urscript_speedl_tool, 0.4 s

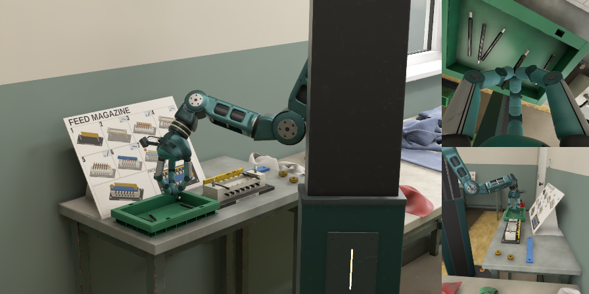R -136 624 1832, -7 100 0, 78 6 63, 3, tips 0 -12 151, 8 4 150, -8 5 150. Base. Camera 707, 0 27 96, 100 0 0

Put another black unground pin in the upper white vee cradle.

speedl(in_tool([0.024, 0.199, -0.062, -0.03, 0.27, -0.12]), a=5)
rq_move(255)
set_thumb([0.000, 0.000, 0.000])
set_index([0.000, 0.000, 0.000])
set_middle([0.000, 0.000, 0.000])
set_base([0.000, 0.000, 0.000])
